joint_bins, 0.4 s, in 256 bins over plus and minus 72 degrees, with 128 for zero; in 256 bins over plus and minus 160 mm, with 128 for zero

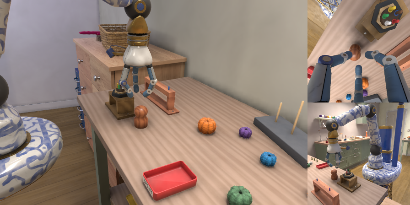R joints 4 12 -12 105 3 63 -26, 457 -105 114, 0 0 -100, 99 15 0, 36, tips 0 -26 146, 22 13 147, -23 13 147. Torso joints 458. Base. Camera 135 -683 391, 50 75 -43, 84 -54 3

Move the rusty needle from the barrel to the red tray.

122 121 142 128 125 134 83 23 128 135 128 123 125 128 134 125 128 128 128 128 128
